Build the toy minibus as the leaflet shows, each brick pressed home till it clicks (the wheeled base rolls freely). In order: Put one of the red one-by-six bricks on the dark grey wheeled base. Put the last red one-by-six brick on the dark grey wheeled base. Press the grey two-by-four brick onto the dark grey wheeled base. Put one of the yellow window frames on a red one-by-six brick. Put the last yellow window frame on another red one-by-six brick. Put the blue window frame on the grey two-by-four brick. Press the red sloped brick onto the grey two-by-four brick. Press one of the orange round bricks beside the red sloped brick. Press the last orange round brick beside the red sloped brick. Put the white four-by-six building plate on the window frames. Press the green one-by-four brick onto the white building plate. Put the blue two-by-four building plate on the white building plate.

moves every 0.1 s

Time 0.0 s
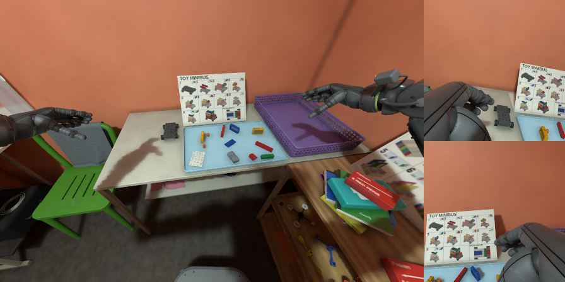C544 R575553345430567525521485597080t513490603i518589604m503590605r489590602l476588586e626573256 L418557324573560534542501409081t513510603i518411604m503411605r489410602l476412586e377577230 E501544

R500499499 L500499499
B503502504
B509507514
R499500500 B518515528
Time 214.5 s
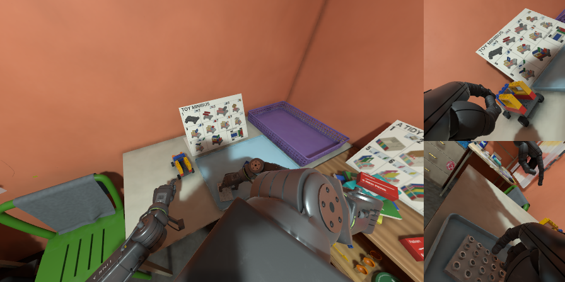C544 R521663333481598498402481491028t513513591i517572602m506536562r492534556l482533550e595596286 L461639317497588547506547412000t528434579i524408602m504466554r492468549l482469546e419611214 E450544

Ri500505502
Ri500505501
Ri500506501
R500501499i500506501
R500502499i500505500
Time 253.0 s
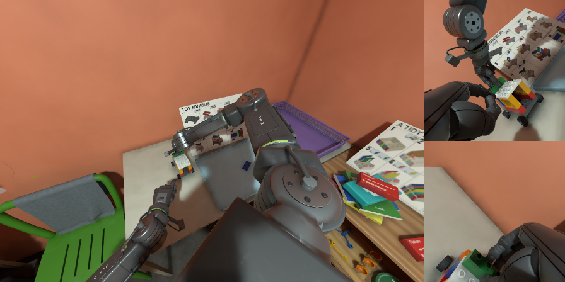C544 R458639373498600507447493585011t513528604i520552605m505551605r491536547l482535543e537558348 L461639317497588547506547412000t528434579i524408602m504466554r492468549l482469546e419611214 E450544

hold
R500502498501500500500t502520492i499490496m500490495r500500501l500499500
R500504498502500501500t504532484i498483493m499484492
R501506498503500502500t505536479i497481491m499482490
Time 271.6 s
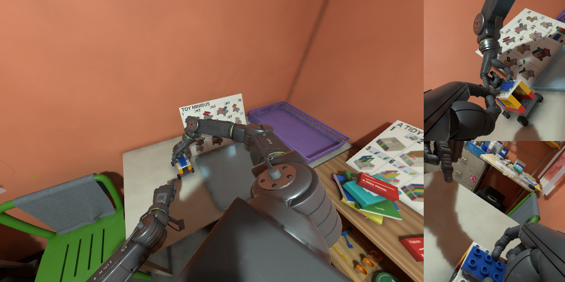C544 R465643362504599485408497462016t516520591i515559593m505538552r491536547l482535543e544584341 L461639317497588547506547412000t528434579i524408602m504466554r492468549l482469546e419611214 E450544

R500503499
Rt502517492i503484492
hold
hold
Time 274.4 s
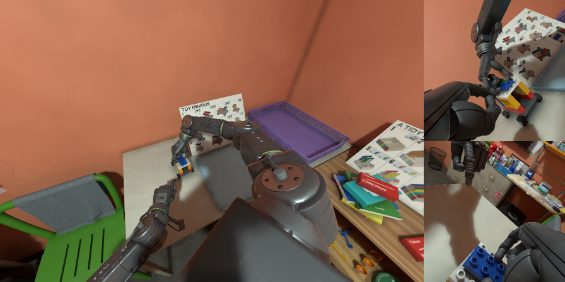C544 R464643363507598484423495437016t515519591i514559592m505538552r491536547l482535543e533583342 L461639317497588547506547412000t528434579i524408602m504466554r492468549l482469546e419611214 E450544

hold
hold
hold
Rt498505498
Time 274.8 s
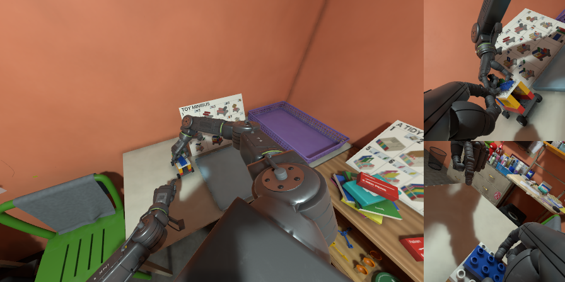C544 R464644363507598484423495437016t515519590i514559592m505538552r491536547l482535543e532582343 L461639317497588547506547412000t528434579i524408602m504466554r492468549l482469546e419611214 E450544

R500500498
R500498498
R501498498500502500500
R502497498500504500500
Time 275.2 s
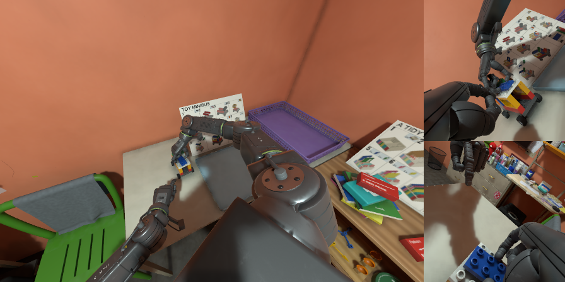C544 R464643363507598484422495438016t514520590i514559592m505538552r491536547l482535543e533582342 L461639317497588547506547412000t528434579i524408602m504466554r492468549l482469546e419611214 E450544

R502498498500506500500
R502498498500506500500
Re504497501
R501501499
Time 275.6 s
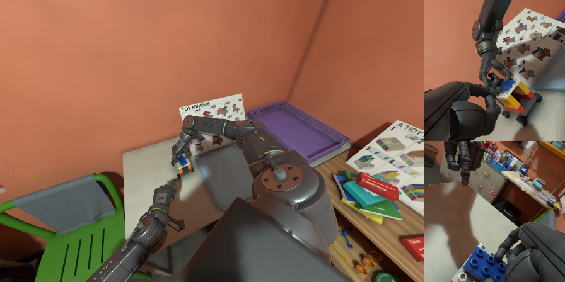C544 R464643363506598483419495442016t514520590i514559592m505538552r491536547l482535543e536582343 L461639317497588547506547412000t528434579i524408602m504466554r492468549l482469546e419611214 E450544

R500502499
R500502499500501501500i501492497
R500502498
hold
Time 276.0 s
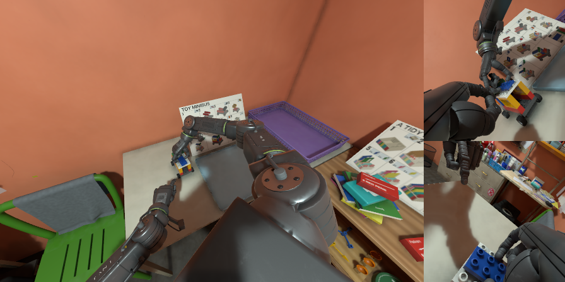C544 R464643363505598483418494443016t513520590i514559592m505538552r491536547l482535543e536581343 L461639317497588547506547412000t528434579i524408602m504466554r492468549l482469546e419611214 E450544

hold
hold
hold
hold
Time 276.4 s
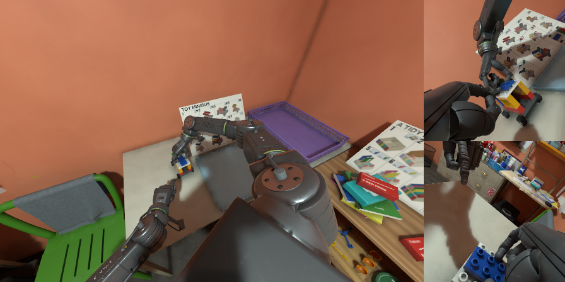C544 R464643363505598483418494443016t513519590i514559592m505538552r491536547l482535543e536581343 L461639317497588547506547412000t528434579i524408602m504466554r492468549l482469546e419611214 E450544

R500499498
R501496498
R501496498500501500500
R501496498500503500500
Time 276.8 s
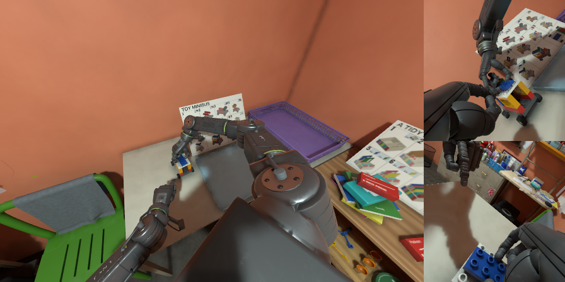C544 R464643362505598483418494443016t513519590i514559592m505538552r491536547l482535543e537581343 L461639317497588547506547412000t528434579i524408602m504466554r492468549l482469546e419611214 E450544

R501497498500505500500
R501498499500506500500
R500500499
R500502499
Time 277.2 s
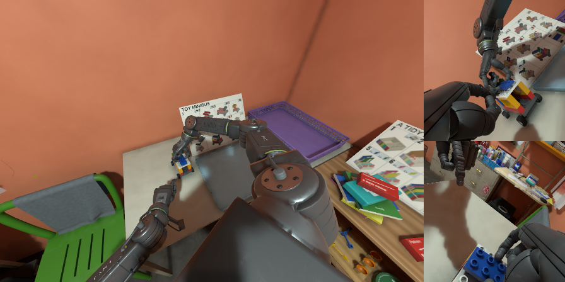C544 R464643362504598483415494448016t513519590i514559592m505538552r491536547l482535543e538581343 L461639317497588547506547412000t528434579i524408602m504466554r492468549l482469546e419611214 E450544

R500502499
R500502498
R500501498
R500501498
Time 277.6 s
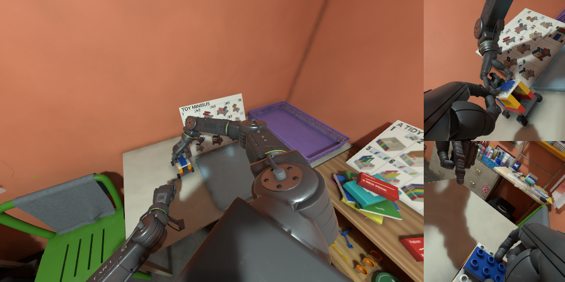C544 R464643362504598483415494448016t513519590i514559592m505538552r491536547l482535543e539581343 L461639317497588547506547412000t528434579i524408602m504466554r492468549l482469546e419611214 E450544

R500501499
R500501499
hold
hold
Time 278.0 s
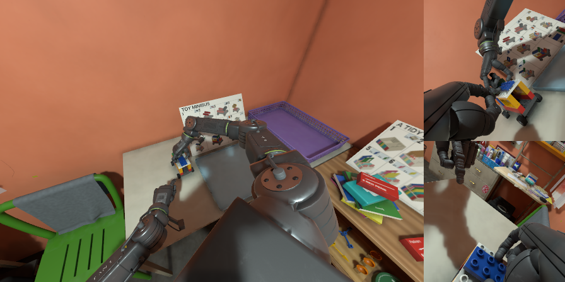C544 R464644363504598483415494448016t513519590i514559592m505538552r491536547l482535543e538581343 L461639317497588547506547412000t528434579i524408602m504466554r492468549l482469546e419611214 E450544

hold
Ri501493497
Rt500502500i501496499
R500502498t500499500i500500501
R500501498i500501500
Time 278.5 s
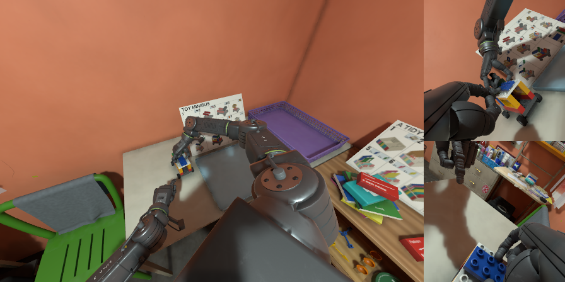C544 R464644363504598483415494448016t513519590i514559592m505538552r491536547l482535543e538582343 L461639317497588547506547412000t528434579i524408602m504466554r492468549l482469546e419611214 E450544

R500500498t500498500i500502500
R501499499t499497500i499503500
R501497499
R501493499t500499500m500499502r500500501l500500501
